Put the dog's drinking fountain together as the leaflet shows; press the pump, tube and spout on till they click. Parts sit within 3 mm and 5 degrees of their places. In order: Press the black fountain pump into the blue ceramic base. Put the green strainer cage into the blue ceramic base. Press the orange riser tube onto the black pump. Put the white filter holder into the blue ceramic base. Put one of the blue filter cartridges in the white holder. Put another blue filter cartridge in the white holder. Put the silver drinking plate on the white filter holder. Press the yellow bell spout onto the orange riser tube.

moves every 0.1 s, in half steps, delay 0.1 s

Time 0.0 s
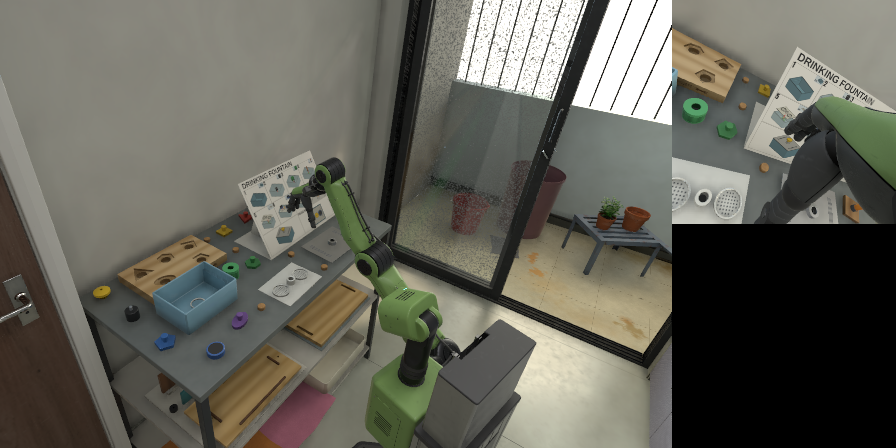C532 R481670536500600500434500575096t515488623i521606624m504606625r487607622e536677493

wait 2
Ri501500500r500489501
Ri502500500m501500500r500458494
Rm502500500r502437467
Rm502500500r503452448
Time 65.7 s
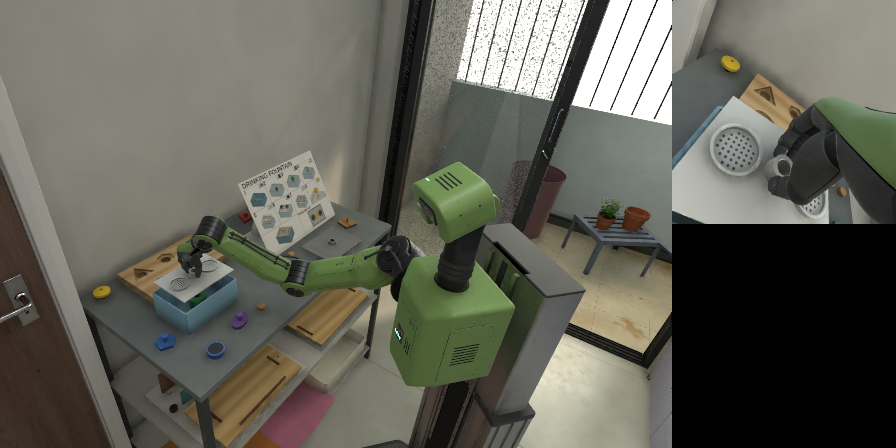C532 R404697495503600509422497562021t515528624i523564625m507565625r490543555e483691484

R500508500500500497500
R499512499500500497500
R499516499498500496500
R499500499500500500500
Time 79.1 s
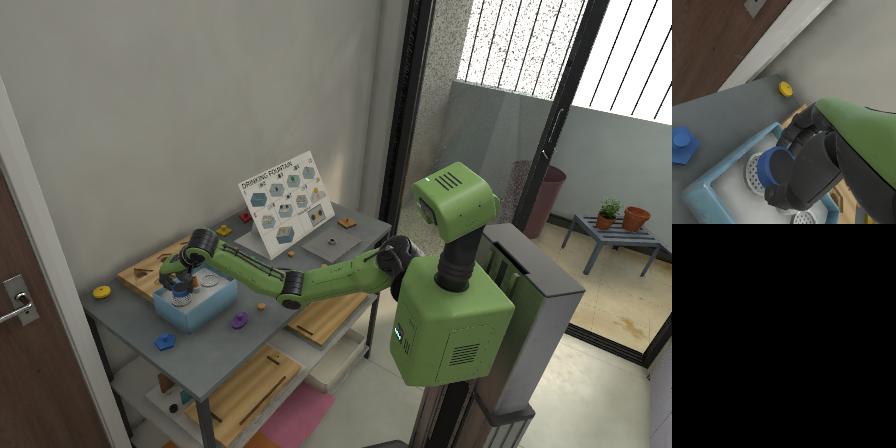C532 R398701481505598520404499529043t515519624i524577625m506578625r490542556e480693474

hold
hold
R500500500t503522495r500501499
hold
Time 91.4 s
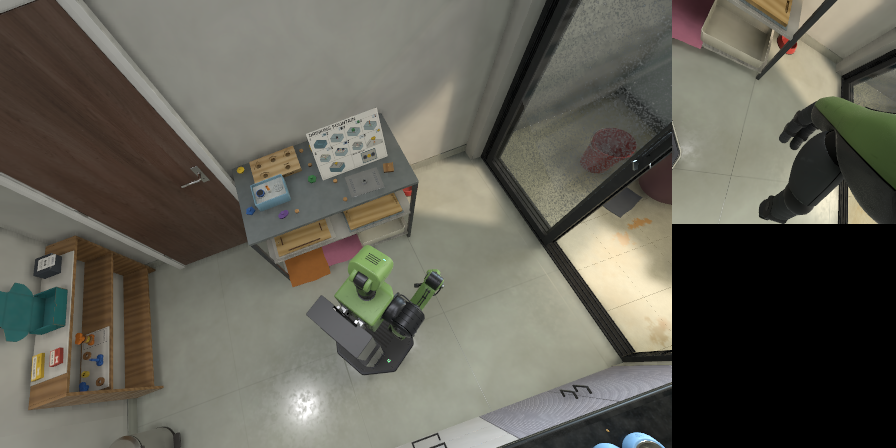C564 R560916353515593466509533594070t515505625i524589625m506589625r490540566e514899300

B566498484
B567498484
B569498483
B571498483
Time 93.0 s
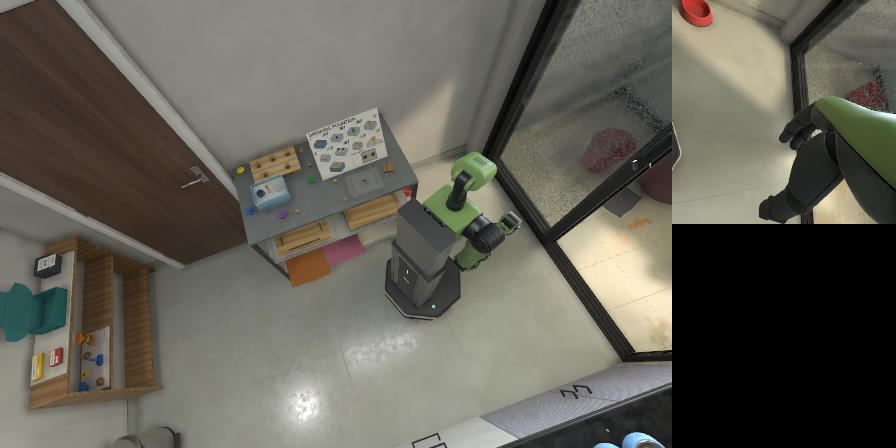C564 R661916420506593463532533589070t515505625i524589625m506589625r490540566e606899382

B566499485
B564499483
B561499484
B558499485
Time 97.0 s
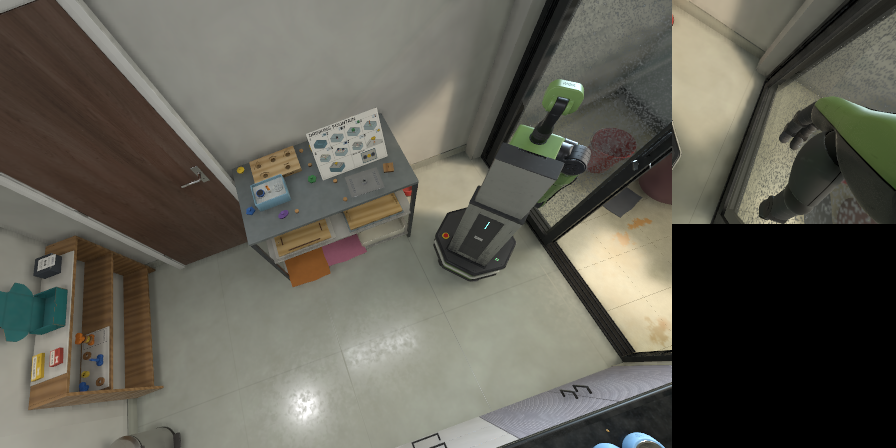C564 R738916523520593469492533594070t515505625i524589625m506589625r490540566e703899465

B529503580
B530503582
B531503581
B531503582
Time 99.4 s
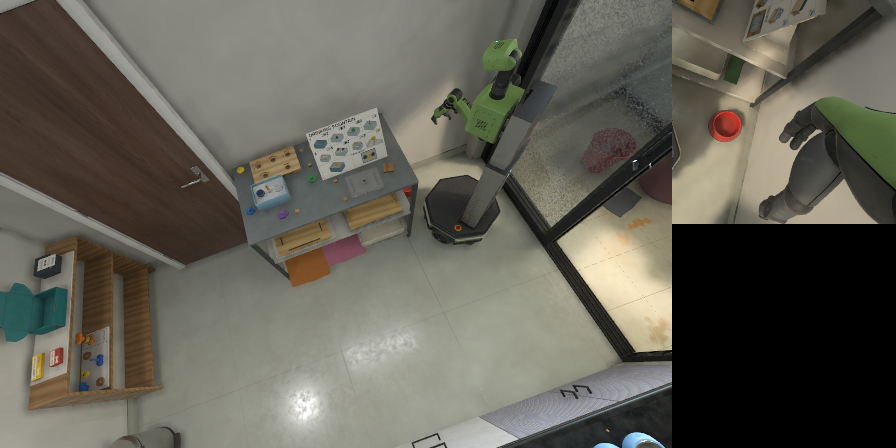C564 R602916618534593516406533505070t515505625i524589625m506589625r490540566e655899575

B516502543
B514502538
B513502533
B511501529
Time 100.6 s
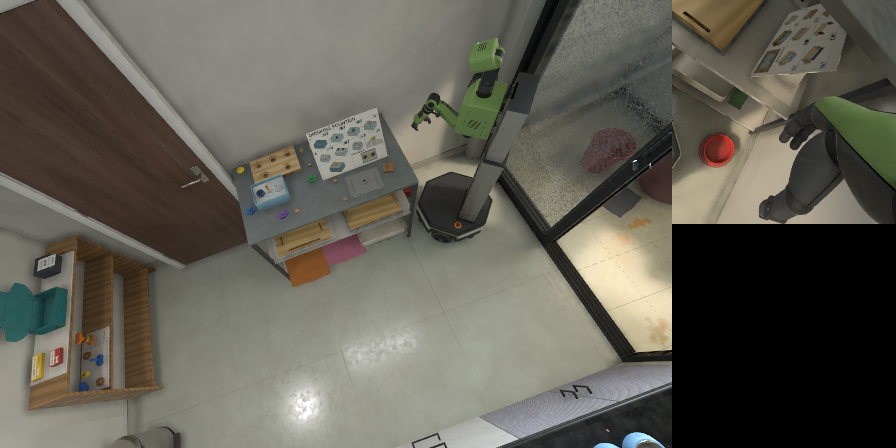C564 R575916613529593523407533485070t515505625i524589625m506589625r490540566e638899581

B501500510
B504500526
B506500542
B506500546
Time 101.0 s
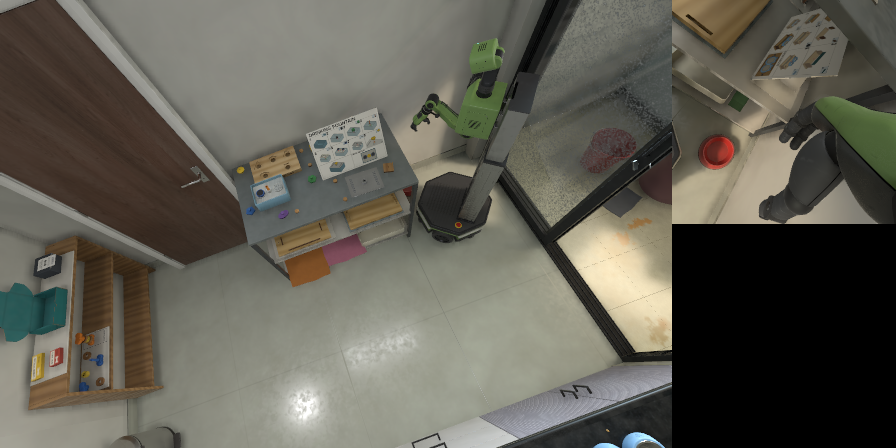C564 R570916610528593524408533480070t515505625i524589625m506589625r490540566e634899582

R498500500 B505500540
B503500525
hold
R502500500
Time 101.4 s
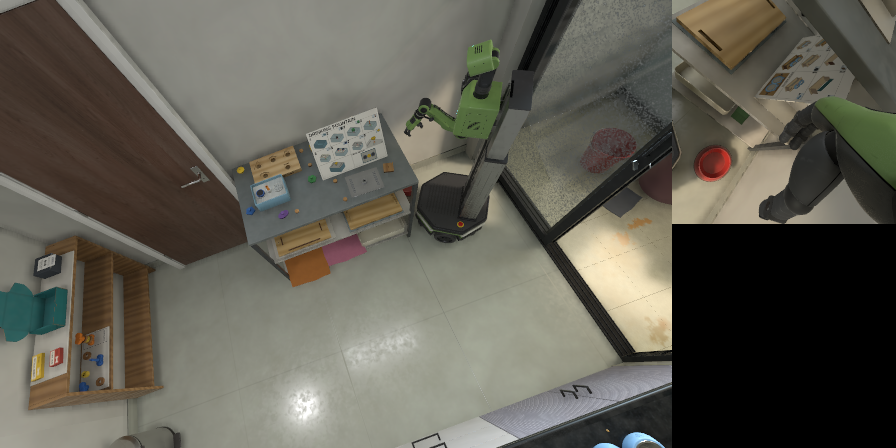C564 R561916603526593527410533471070t515505625i524589625m506589625r490540566e629899582

hold
hold
hold
R488490503500504504500 B500500500
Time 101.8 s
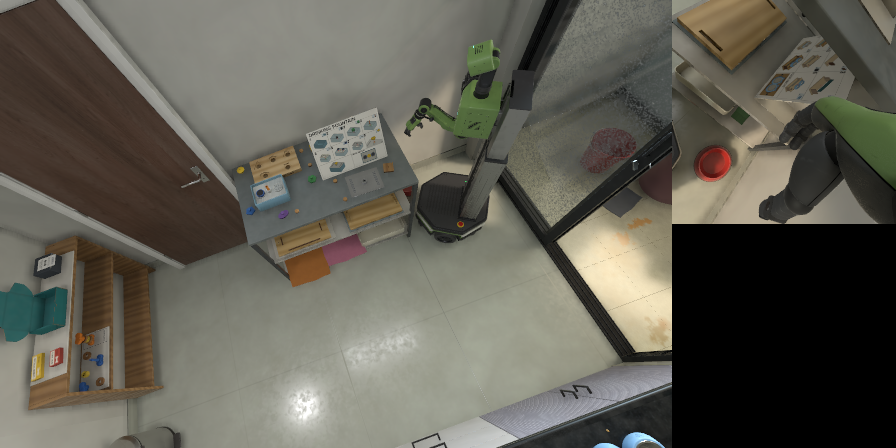C564 R562916603526593527410533471070t515505625i524589625m506589625r490540566e629899582

R474476504499508508500
R455462506499512514500
R441450508496516518500
R433440508494522520500
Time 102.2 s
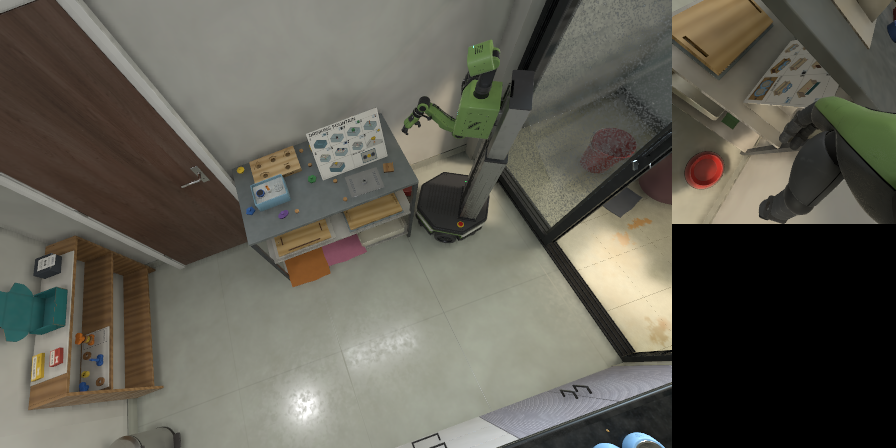C564 R554910604520595524406526477070t515505625i524589625m506589625r490540566e620898584

R427434507490526521500
R429434505488528521500
R433436504486528519500
R438440500484528517500
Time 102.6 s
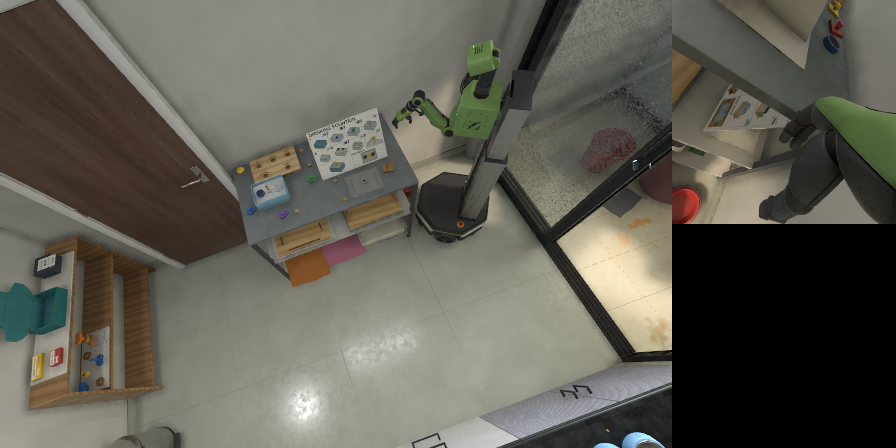C564 R539896605509599513401510495070t515505625i524589625m506589625r490540566e604895587

R442444499483528514500
R446448497481528512500
R448452497479528512500
R448458497479528510500
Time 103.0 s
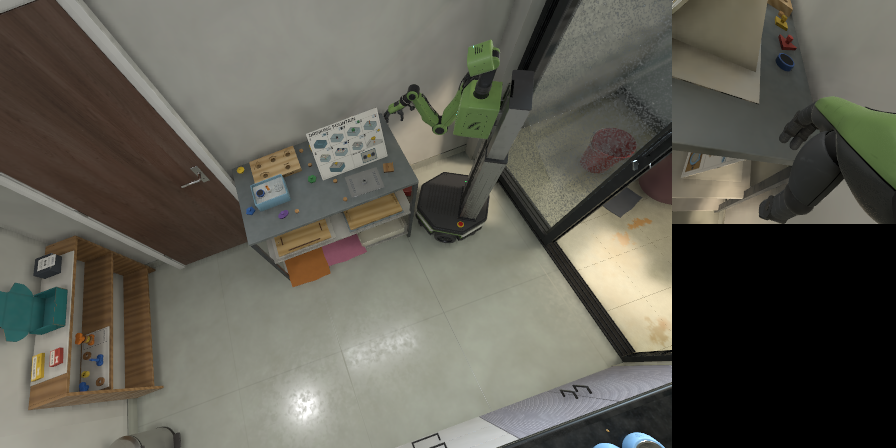C564 R526884604501600498401501516070t515505625i524589625m506589625r490540566e592890589

R450462495477528508500
R452466494475528506500
R452468495476528504500
R452472495476526502500
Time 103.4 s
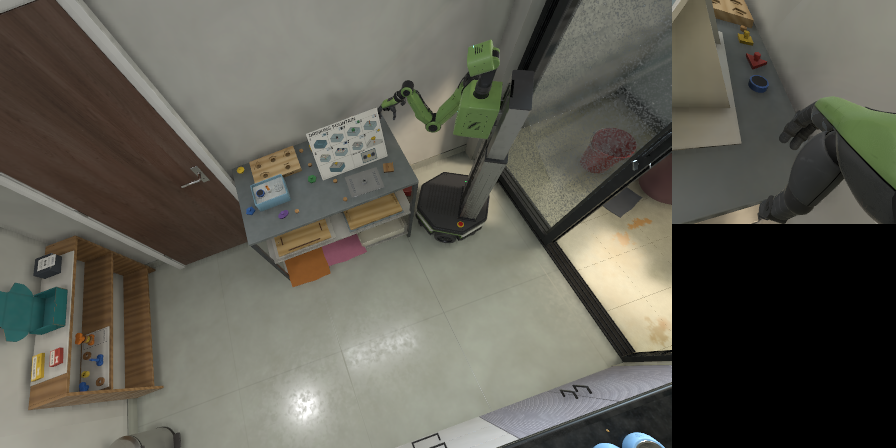C564 R514876602494598480407501536070t515505625i524589625m506589625r490540566e582885591

R452476494476526502500
R450482493476526500500
R450486493476526498500
R448490493476528496500
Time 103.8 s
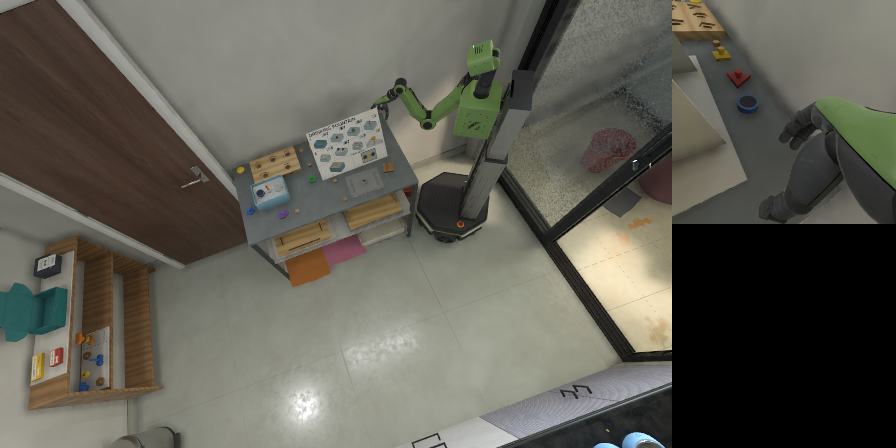C564 R503871600489593464416510553070t515505625i524589625m506589625r490540566e574879591

R444494493476528496500
R438502492476526494500
R432510492477526490500
R425522489481520490500
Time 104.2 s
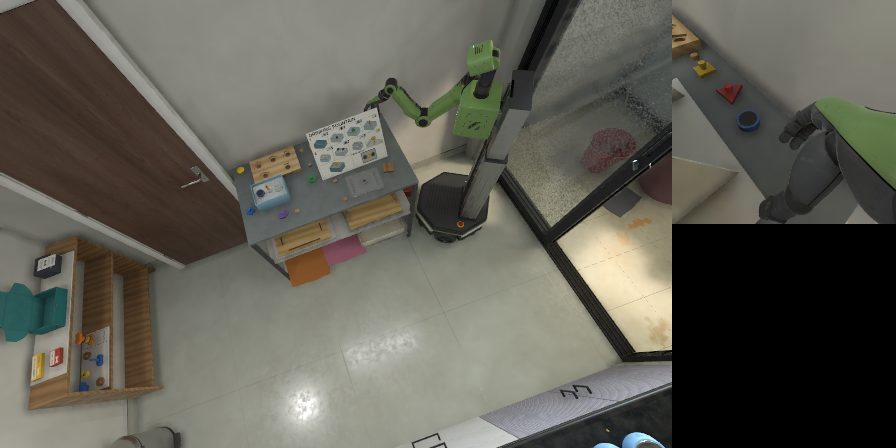C564 R490870597485586451429526566070t515505625i524589625m506589625r490540566e567871592

R421532489487512491500
R423538489497500494500
R429540489506486499500
R438534492514476503500
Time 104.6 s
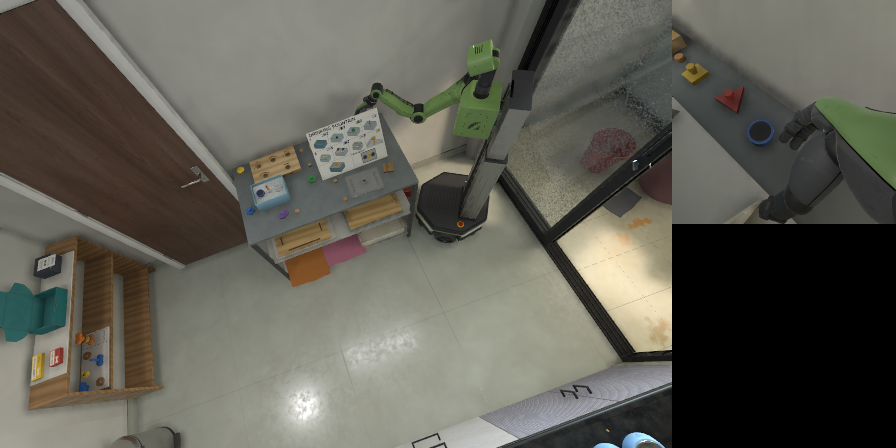C564 R474877594489583445435535567070t515505625i524589625m506589625r490540566e559862591

R450526497517470508500
R460518500521470510500
R468512501521470510500
R472506503521470510500
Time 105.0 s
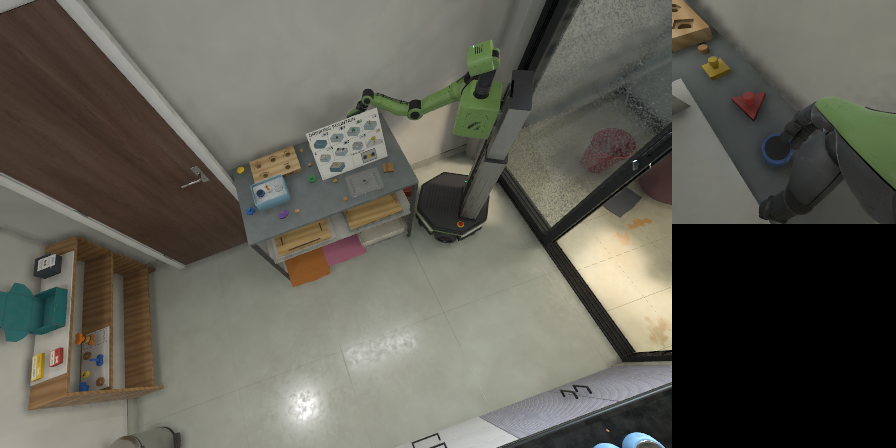C564 R463883593495589455420524555070t515505625i524589625m506589625r490540566e555856592

R474504504521470510500
R475502506521472510500
R477500506521472510500
R479498506519476510500
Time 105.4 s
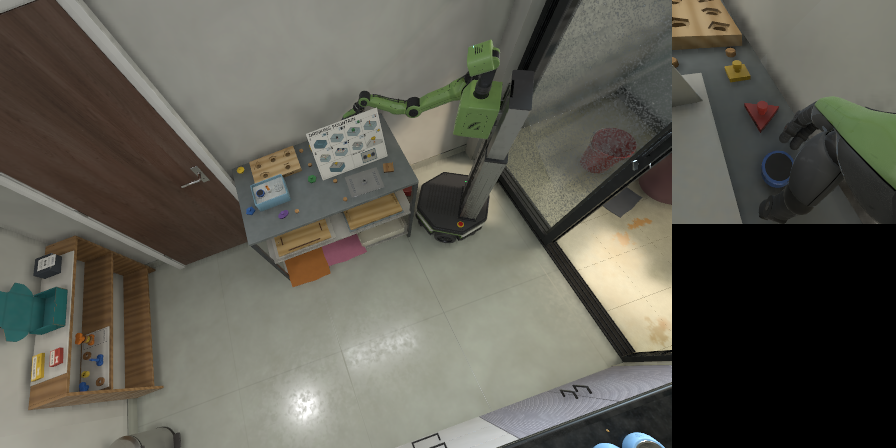C564 R458884594497595469408510539070t515505625i524589625m506589625r490540566e553851592

R484498504515482507500
R490496503512486505500
R494496501508490505500
R496498502
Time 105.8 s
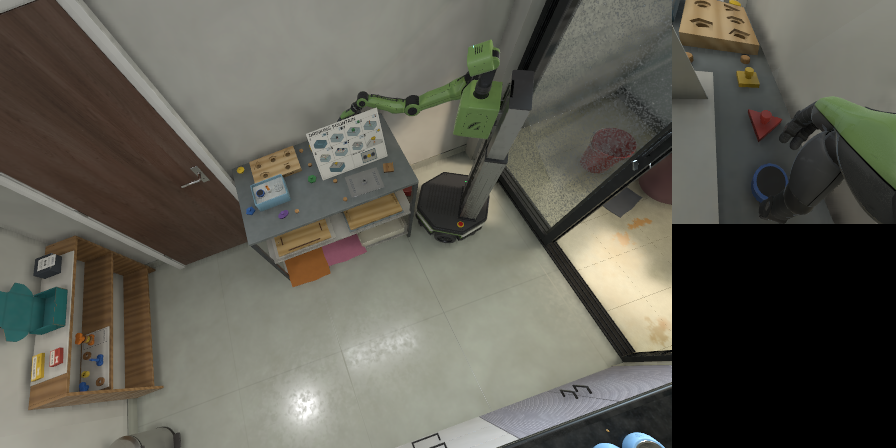C564 R455883595496598478404502528070t515505625i524589625m506589625r490540566e552849593

hold
R500500500500500500500
hold
R500504500
R500516500
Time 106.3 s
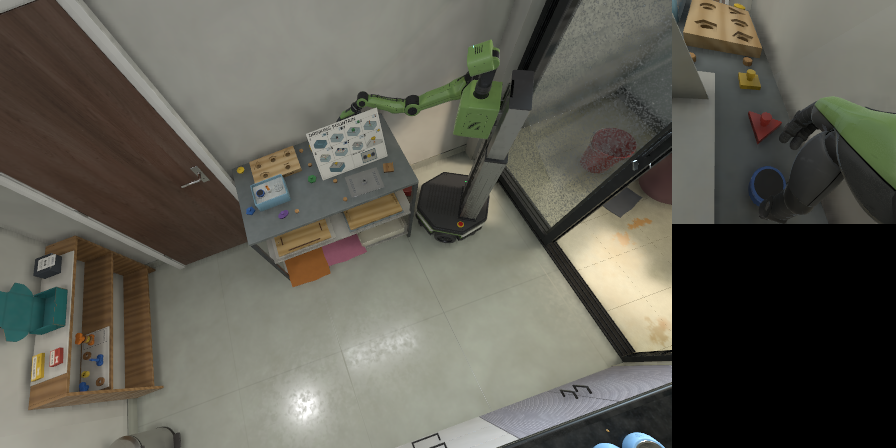C564 R454883595495598480403501526070t515505625i524589625m506589625r490540566e552849592

R502532500
R502542500
R500544500t500503500i500496500m500496500
R500538500i500495500m500495500
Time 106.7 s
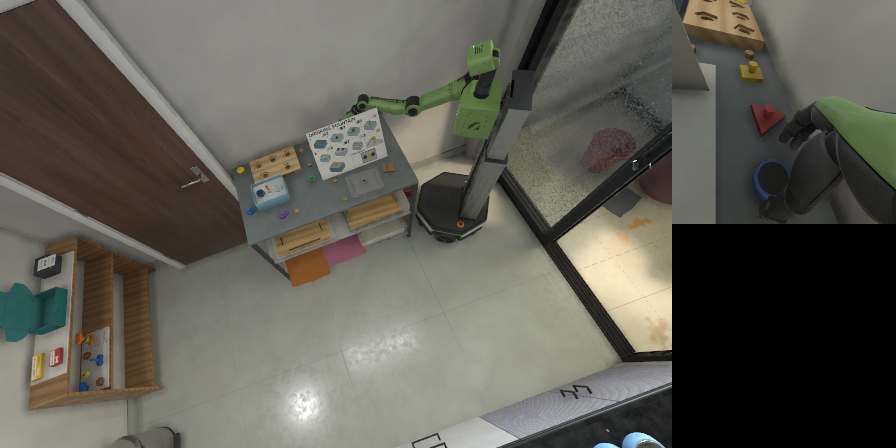C564 R454890595495598480403501526069t515505625i524589625m506589625r490540566e553851592

R500530500t500503500i500495500m500495500
R500516500t500503500i500496500m500496500
R500506500t500503500
Rt500499500i500499500m501500500
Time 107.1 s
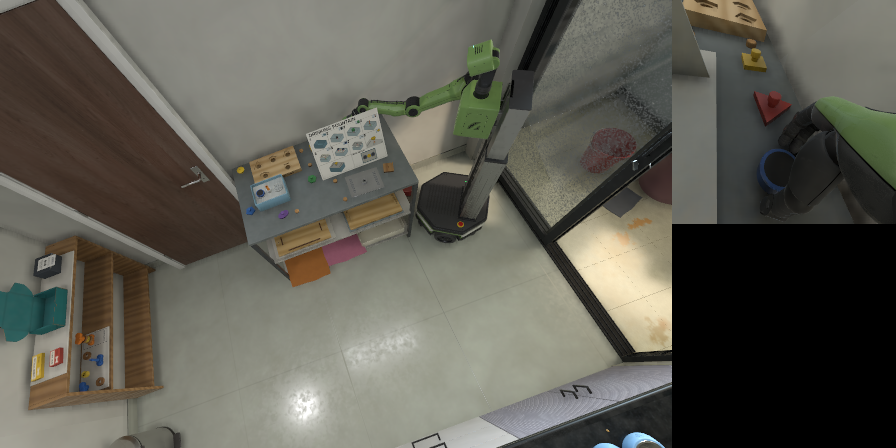C564 R454896595495598480403501526059t515509625i524583625m506583625r490540566e554852593

Rt500504500i500497500m500497500r500500499
Rt500502500i500497500r499500500
Rt500504500i500495500m500495500r500500501
Rt500504500i500495500m500495500r500500501
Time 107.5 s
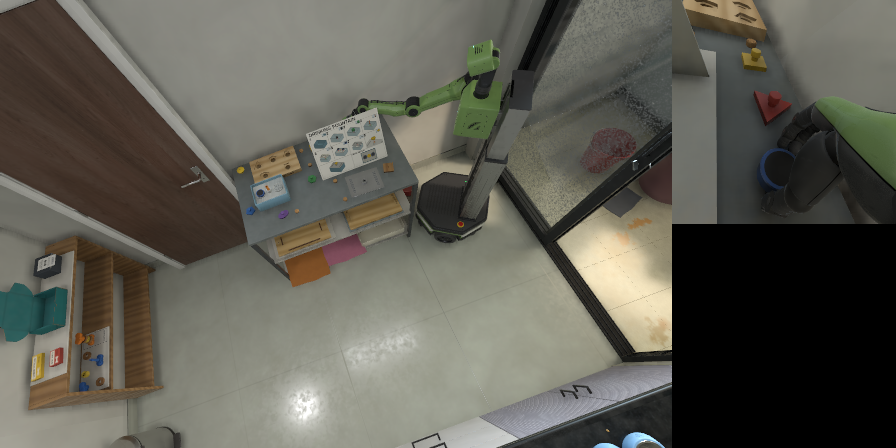C564 R454896595495598480403501526053t515511625i524579625m506579625r490540566e554852593

Ri500495500m500495500
Rt500504500i500495500m500495500
Rt500499500i500495500m500495500
Rt500505499i500498499m500498499r500500499
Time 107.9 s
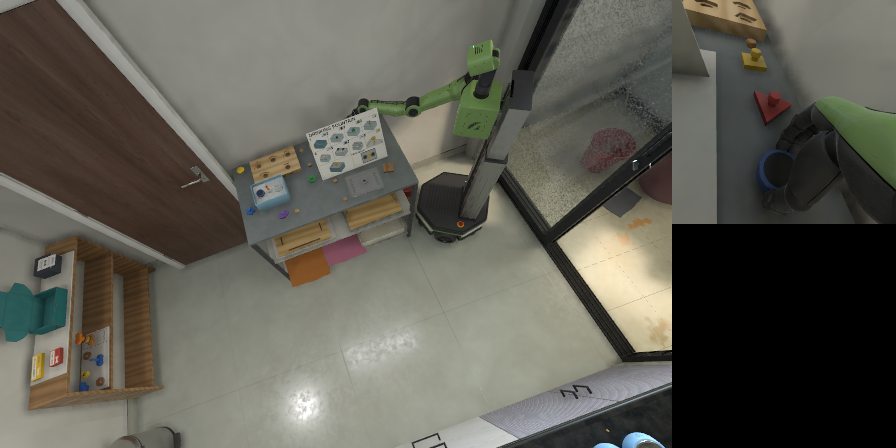C564 R454896595495598480403501526046t515513625i524574626m506574625r490540567e553852593

Rt501515498i499496499m500496499r500500497
Rt502524496i499493499m500493498
Ri499490498m500491497r500500497
Rt501522496i499487498m500488497r500500497
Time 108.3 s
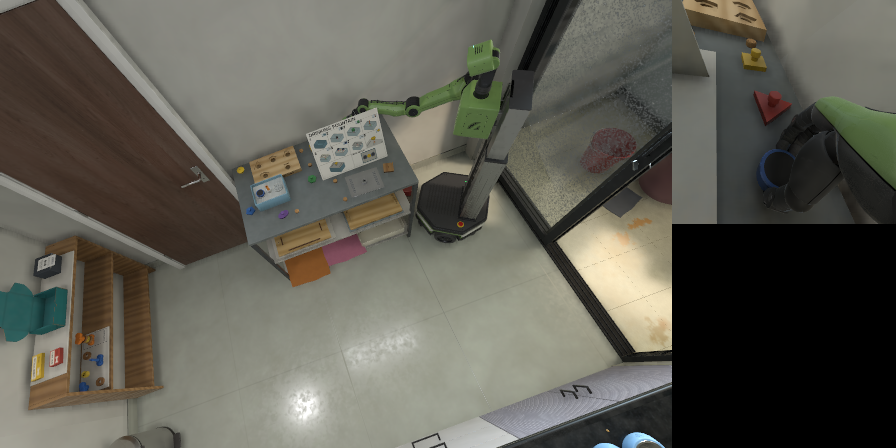C564 R454896595495598480403501526043t515516624i524575625m506575625r490540563e553852593

Rr500500497
Rr500500497
Rr500501497
R500498500
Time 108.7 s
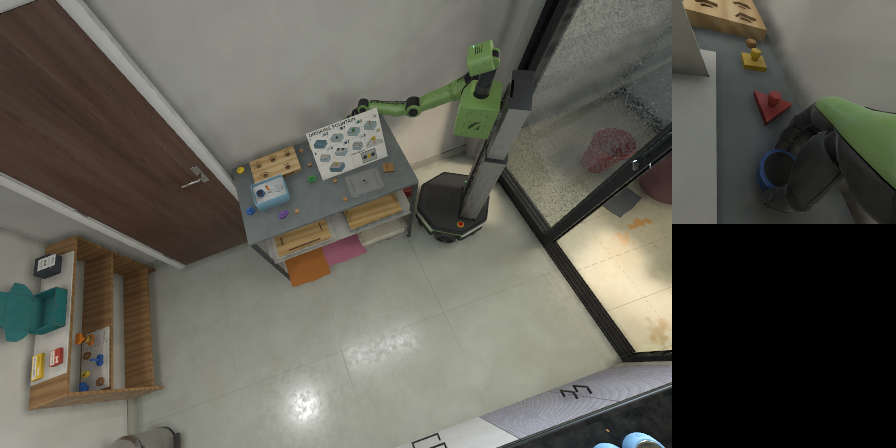C564 R454896595495598480403501526043t515516624i524573626m507574625r490541559e553852593

R500486500498502500500t502523495r500501497
R502474498496504498500
R508472497493508493500
R514474497489512487500r500501499
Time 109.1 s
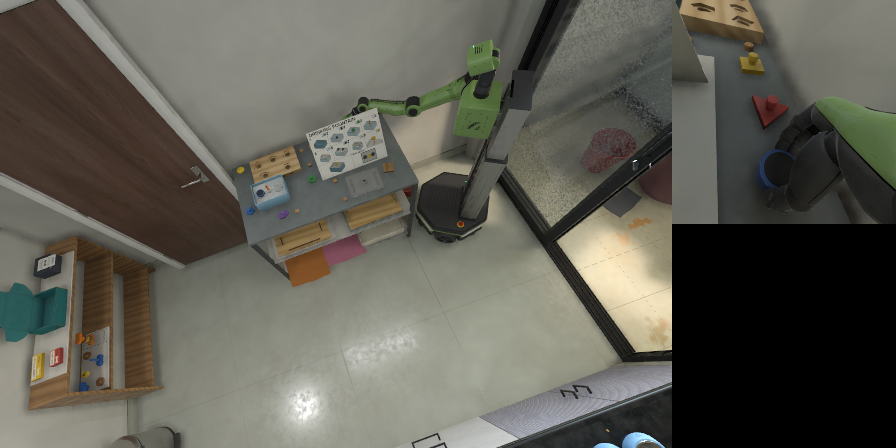C564 R455892595497597477404504529043t515516624i524574626m507574625r490542556e553851593

R518468498485518485500
R520458498484520482500
R520444498487518485500
R516430502493512491500
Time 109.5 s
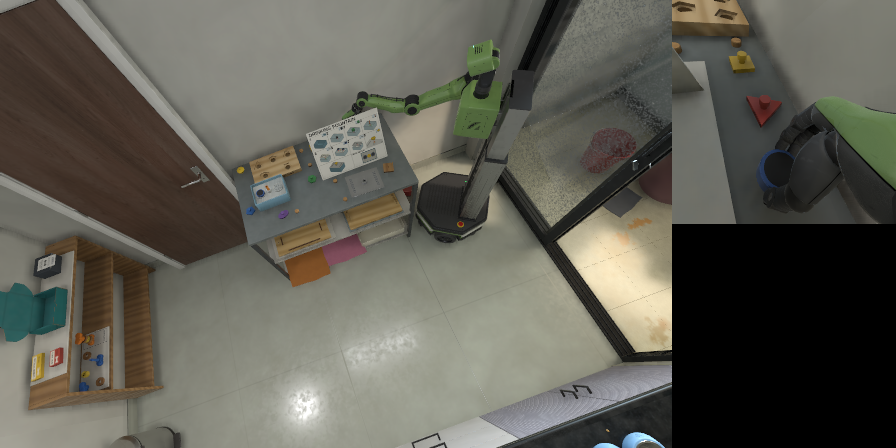C564 R460882594505594467411519541043t515516624i524574626m507574625r490543556e552848593

R510424503498502498500
R506420503504496504500
R502414500507490509500
R500412498511486511500
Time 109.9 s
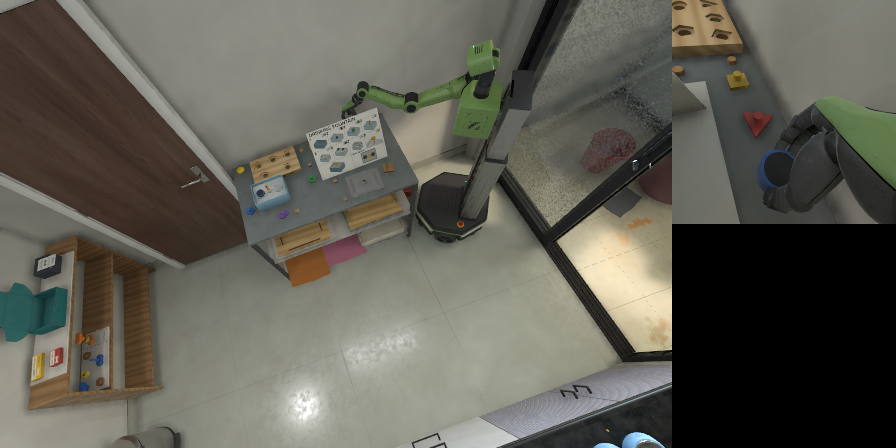C564 R461865595502595469410516540043t515516624i524574626m507574625r490543556e550844593

R499410494511484511500
R499408492511484511500
R501406488511486511500
R504406482509488509500
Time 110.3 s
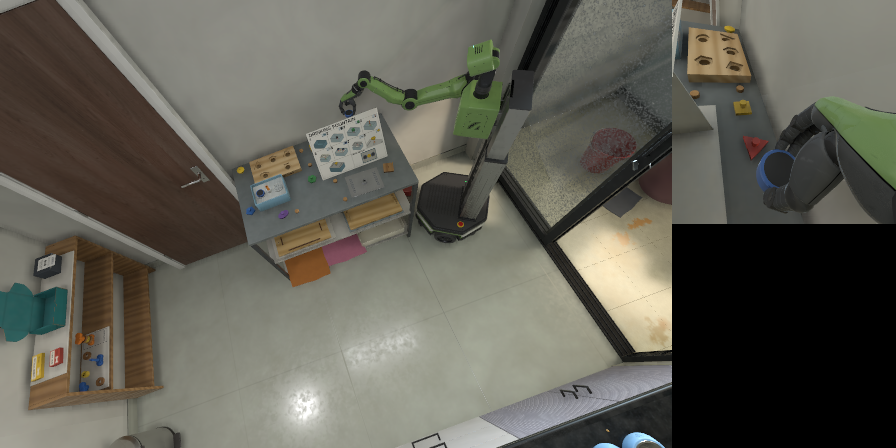C564 R461845594497597477405504530043t515516624i524574626m507574625r490543556e547836593

R504404478506492505500
R506406476
R510416479502498502500
R509428485
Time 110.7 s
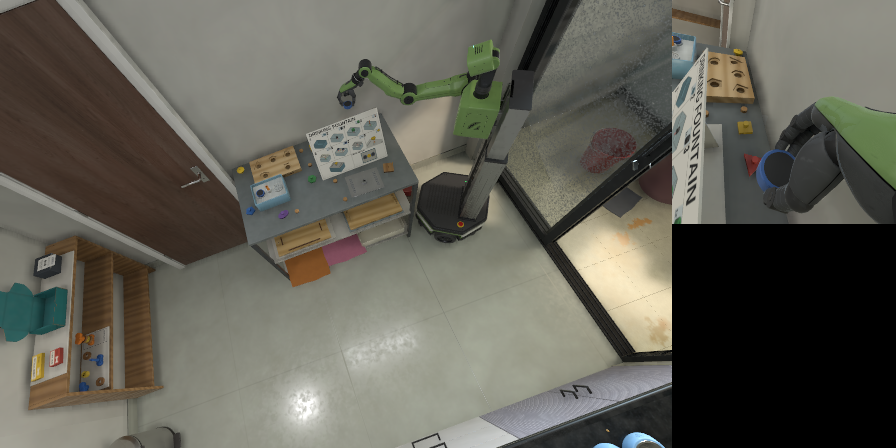C564 R462827590496598479404501526043t515516624i524574626m507574625r490543556e545826591

R507448491502498504500
R505466494502498504500
R500484498
hold
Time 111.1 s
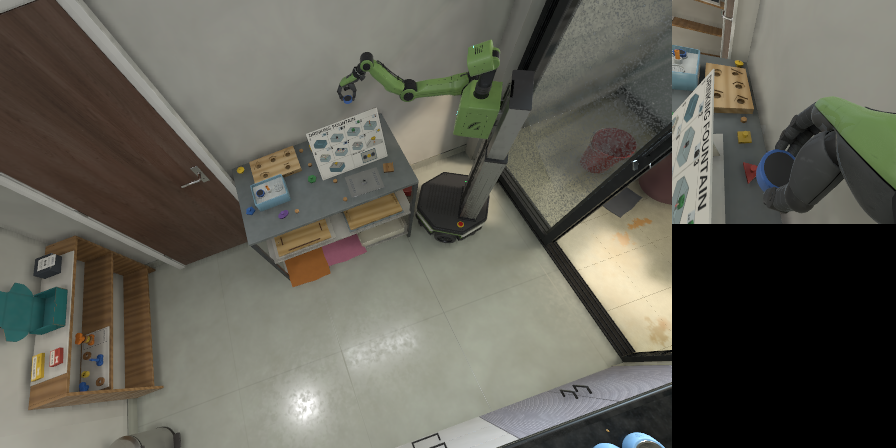C564 R463816588493598481403498525043t515516624i524574626m507574625r490543556e544819590

hold
hold
B500500501
B499500506
B498500512
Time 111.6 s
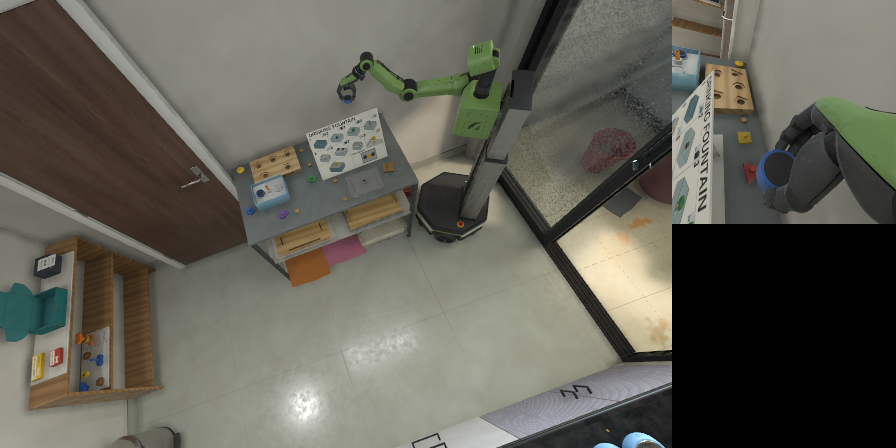C564 R463817587493598481403498525043t515516624i524574626m507574625r490543556e544819590

B497500519
B496500525
R500500498 B494500531
B493500537
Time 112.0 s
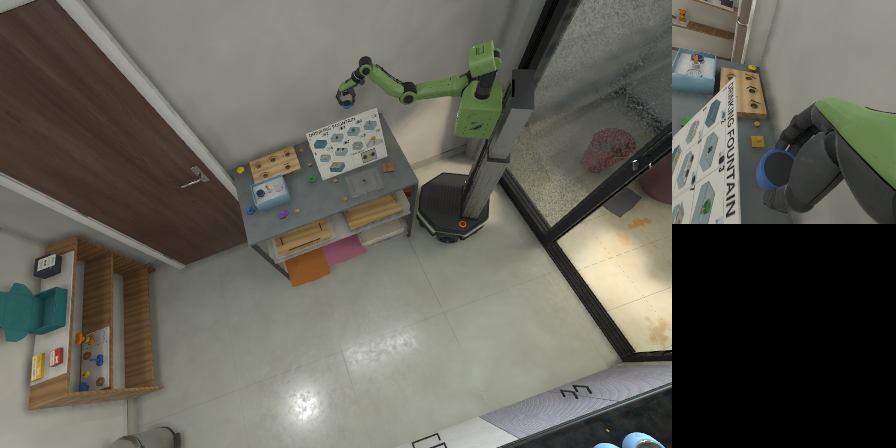C564 R462817574495598480402498518043t515516624i524574626m507574625r490543556e543819583

B493500543
R500498498 B492500548
B491500552
Rt503523496m499488496r500501500 B490499557
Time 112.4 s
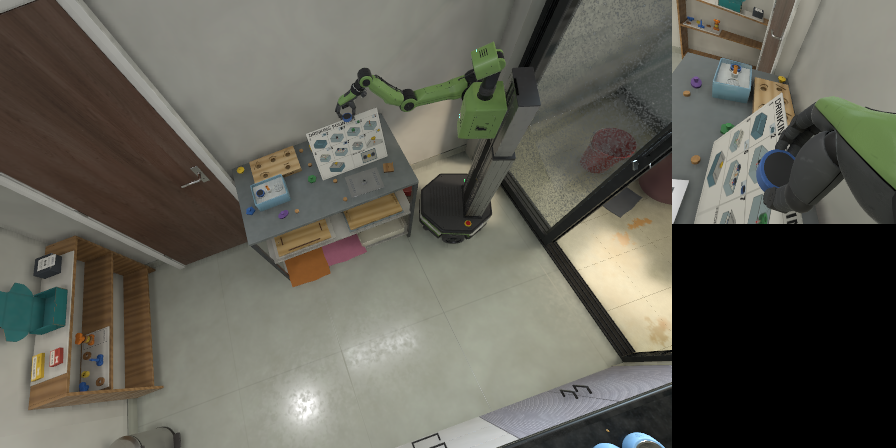C564 R462817549498598480400498504043t515516624i524574626m507574625r490543556e541819569

R502498498 B489499562
B488499566
B488499570
B487499573
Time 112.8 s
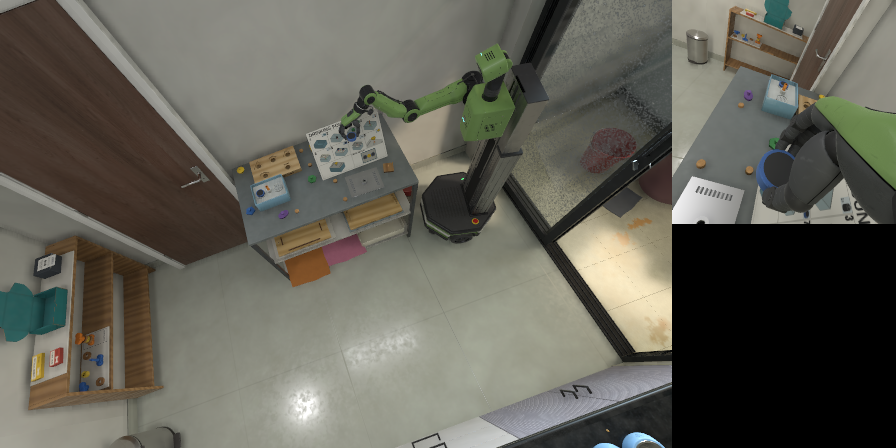C564 R470816513502598480401498484043t516515625i524573626m506574625r490544556e543819548

R500500498 B487499576
B486499579
B486499581
B486499583
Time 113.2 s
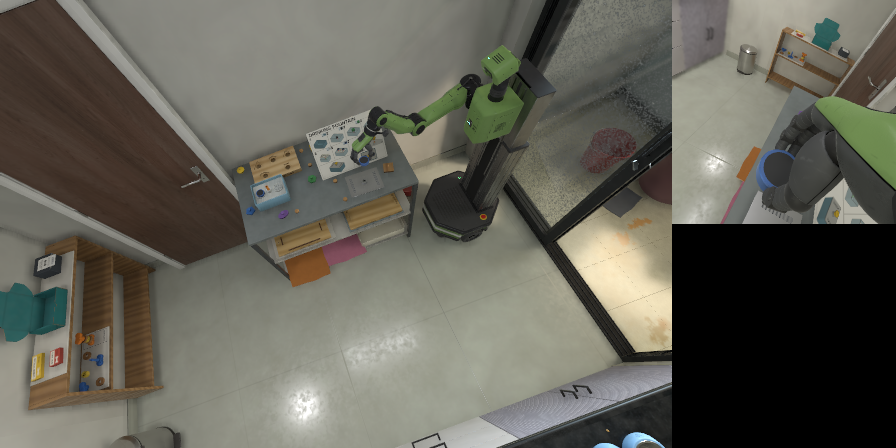C564 R487817474507598481408498461043t516515625i524573626m506574625r490544556e550819526

Rt501523495 B485499584
B485499585
B485499585
B485499586
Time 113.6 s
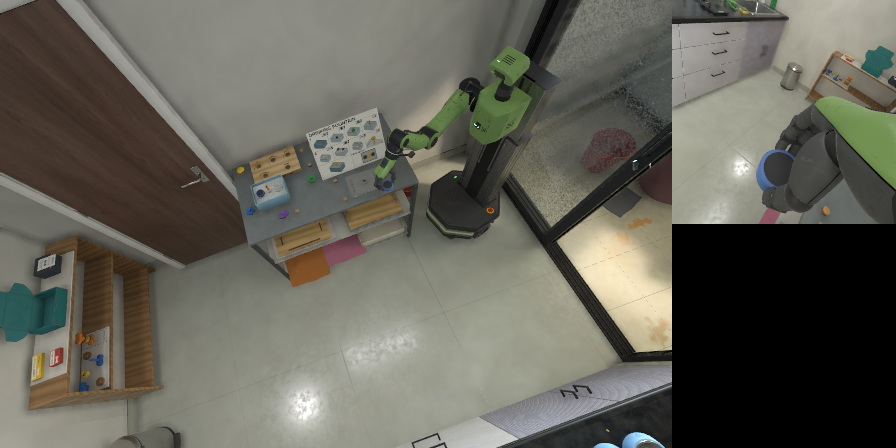C564 R511817441511598482419498441043t516516624i524573626m506574625r490544556e559819509

B485499585
B486499583
Rt500523496 B486499581
B486498580
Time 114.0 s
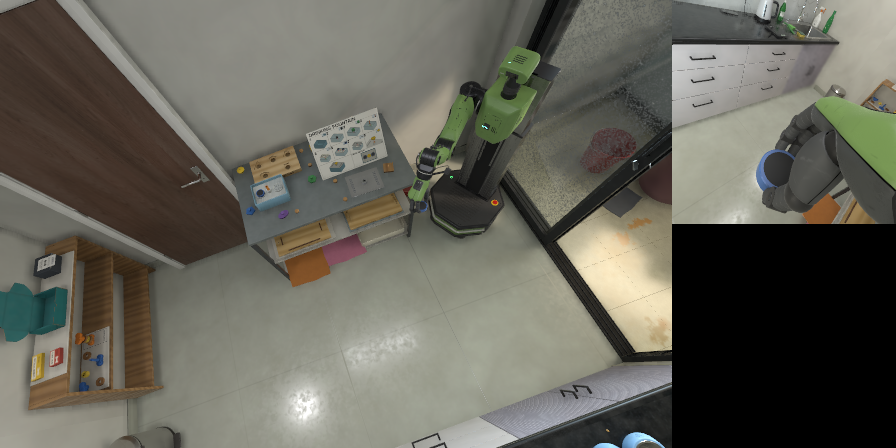C564 R547816413515598486437498423043t516516624i524574626m506574625r490544556e576819490

B487499577
B487499573
B488499570
B488499567
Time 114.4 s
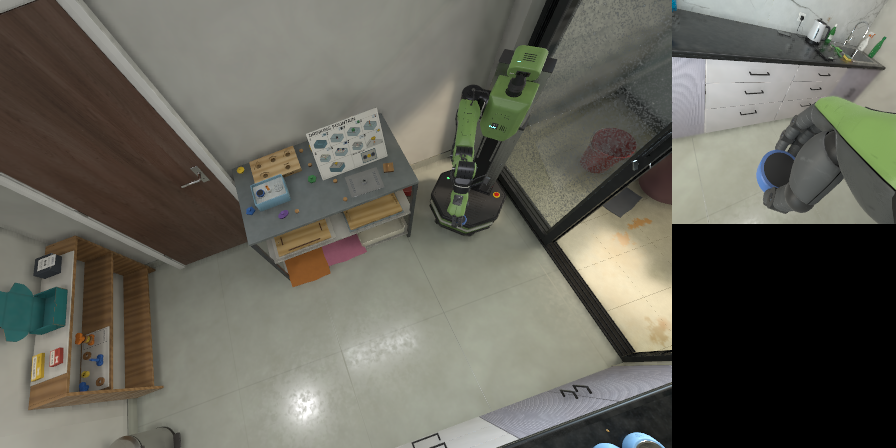C564 R589817393518598490459498409043t515515625i524573626m506574625r490544556e600819474

B489499562
B490499557
R498500502 B491499552
B492499547
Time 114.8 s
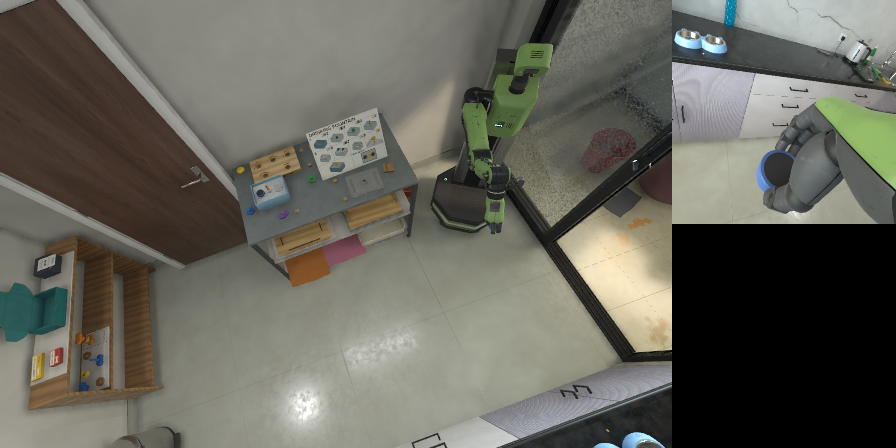C564 R617816387519598493474498404043t515515625i524573626m506574625r490544556e614819469

B493499542
B494499536
B494499531
R498500500 B495499525
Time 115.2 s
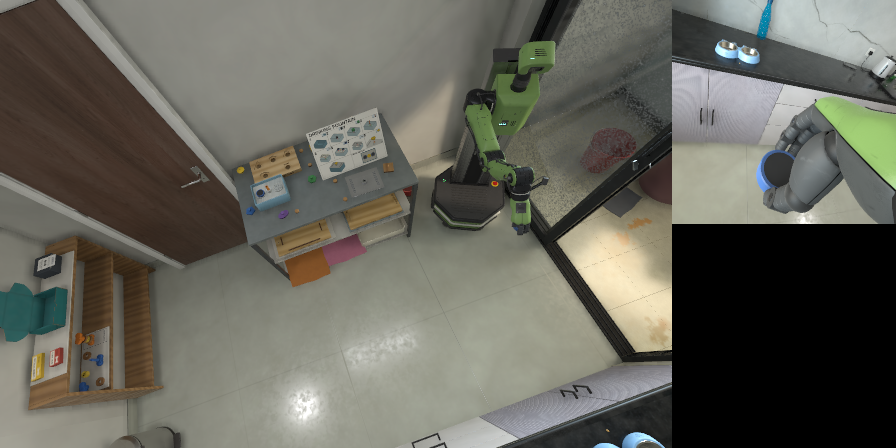C564 R641817386520598496487498401043t515515625i524573626m506574625r490544556e629819466

B497499519
B498499512
R498500500 B499499506
hold
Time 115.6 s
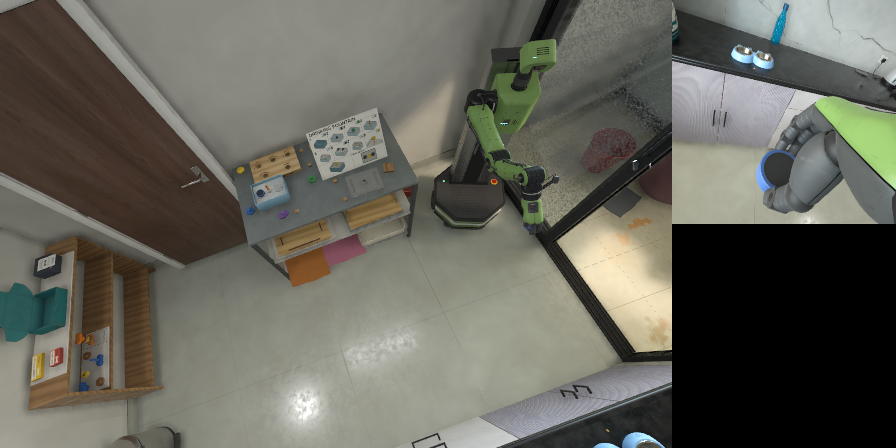C564 R648817386520598496491498400043t515515625i524573626m506574625r490544556e633819466

hold
hold
R500500500
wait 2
B500500500
B502500499
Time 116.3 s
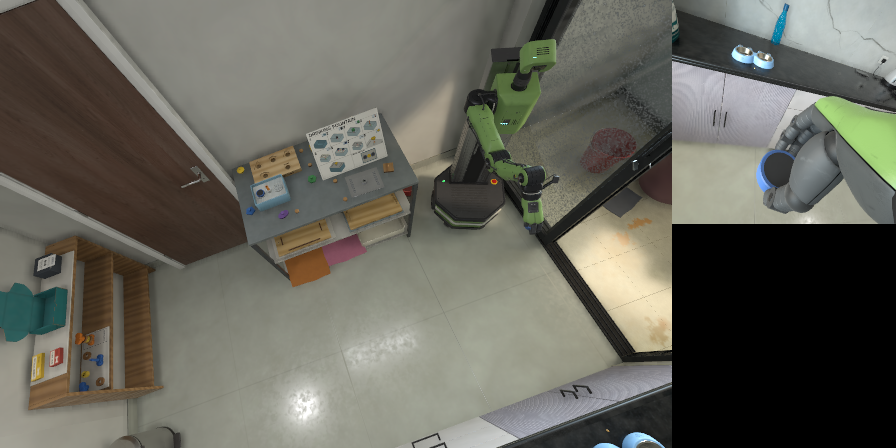C564 R648816386520598496491498400043t515515625i524573626m506574625r490544556e633819466

B505500498
B509500497
B513500496
B516500495
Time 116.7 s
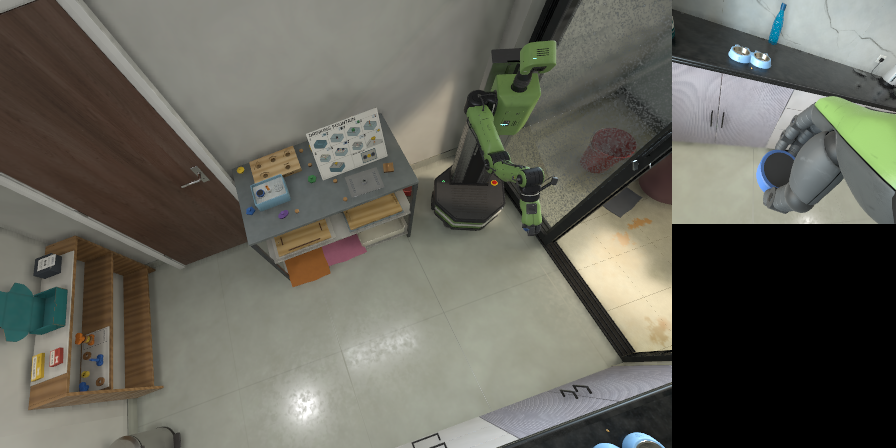C564 R645816383520598496489498401043t515515625i524573626m506574625r490544556e631819463

B519500494
B522500493
B526500491
B530500490
